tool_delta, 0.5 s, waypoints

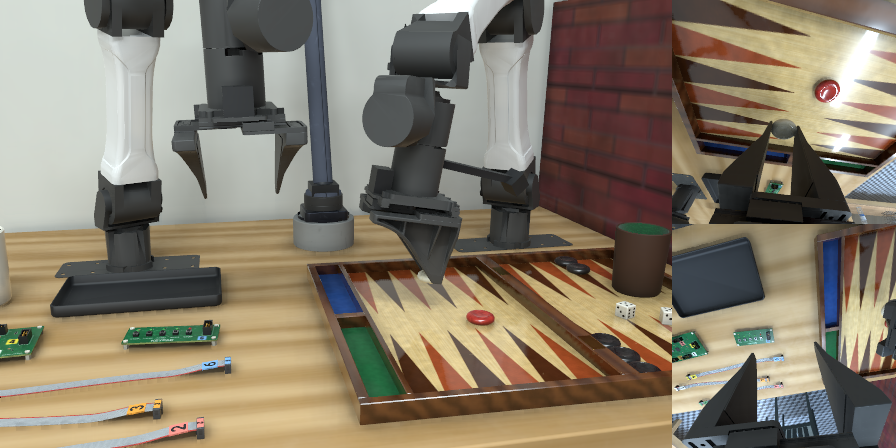R -104 135 674, 2 100 3, 98 -3 19, 75. L 115 243 701, -16 99 -3, 16 0 -99, 30. Camera 298, 0 26 97, 100 0 0

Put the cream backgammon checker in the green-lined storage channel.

L428561508500500500496
